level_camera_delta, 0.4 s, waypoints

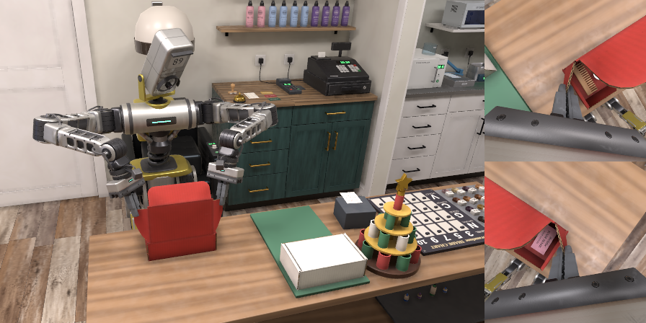R -309 736 1108, 28 94 -17, -47 -2 -88, 2. L -48 736 1187, -14 94 -30, -88 3 47, 2. Base. Camera 906, 1 44 90, 100 -3 0

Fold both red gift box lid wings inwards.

R509501513500535498498 L485501506499464501498 B500500500
